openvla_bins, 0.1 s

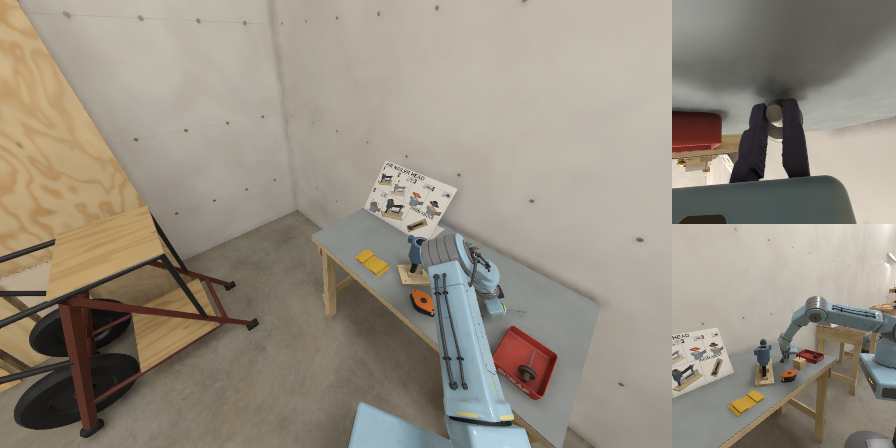R 581 303 832, 52 72 47, 14 -61 78, 14. Camera 1582, 0 -78 -63

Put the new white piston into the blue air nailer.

128 122 124 128 128 128 0
